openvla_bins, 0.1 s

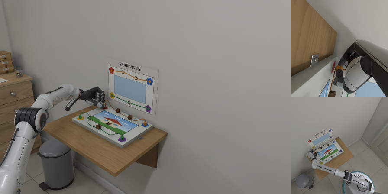R -270 56 1490, 83 49 26, -3 -43 90, 1, tips 23 50 154, 26 81 156, 9 64 89, -15 61 80, -31 59 72. Base. Camera 690, 4 -92 -39

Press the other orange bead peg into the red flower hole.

128 129 128 128 128 128 0 128 128 128 128 128 128 128 128 128 128 128 128 128 128 128 128 128 128
